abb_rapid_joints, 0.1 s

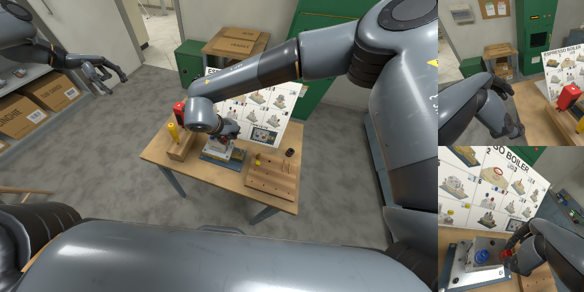R joints 109 27 -104 96 -97 87 -43, 466 16 974, 0 0 -100, 66 -75 0, 3, tips 16 33 123, 25 59 124, 6 45 64, -14 43 57. L joints 104 98 -112 82 151 -54 -19, 576 434 1114, -10 -49 -87, -98 21 0, 61, tips 17 -8 124, 27 -85 125, 6 -86 124, -13 -40 67. Torso joints 692. Base. Head 5 56. Camera 121 7 1435, 56 5 -83, 9 -100 0
T_ROB_R: MoveAbsJ [108.7,26.7,-103.9,95.6,-97.1,86.9,-42.7], vmax, fine, tool0;
T_ROB_R: g_MoveTo 3.0;
T_ROB_R: Set_thumb [16.1,32.5,122.9];
T_ROB_R: Set_index [24.6,59.0,124.2];
T_ROB_R: Set_middle [5.6,45.1,63.6];
T_ROB_R: Set_ring [-13.6,43.1,56.8];
T_ROB_L: MoveAbsJ [103.7,97.8,-111.8,82.3,151.2,-54.1,-19.2], vmax, fine, tool0;
T_ROB_L: g_MoveTo 60.7;
T_ROB_L: Set_thumb [16.7,-8.2,123.5];
T_ROB_L: Set_index [27.0,-85.0,125.1];
T_ROB_L: Set_middle [5.6,-85.8,124.1];
T_ROB_L: Set_ring [-13.1,-40.1,66.6];
Set_torso [692.1];
Set_base [0.0,0.0,0.0];
Set_head [5.3,56.0];

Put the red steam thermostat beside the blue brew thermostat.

T_ROB_R: MoveAbsJ [105.8,22.1,-102.8,84.8,-87.9,95.6,-29.6], vmax, fine, tool0;
T_ROB_R: g_MoveTo 0.0;
T_ROB_R: Set_thumb [20.4,50.3,117.0];
T_ROB_R: Set_index [23.6,43.4,117.9];
T_ROB_R: Set_middle [5.6,45.2,63.6];
T_ROB_R: Set_ring [-13.5,43.2,56.8];
T_ROB_L: MoveAbsJ [103.7,97.7,-111.8,82.3,151.3,-54.1,-19.2], vmax, fine, tool0;
T_ROB_L: g_MoveTo 60.8;
T_ROB_L: Set_thumb [16.8,-8.2,123.5];
T_ROB_L: Set_index [26.9,-85.2,125.1];
T_ROB_L: Set_ring [-13.4,-40.9,65.9];
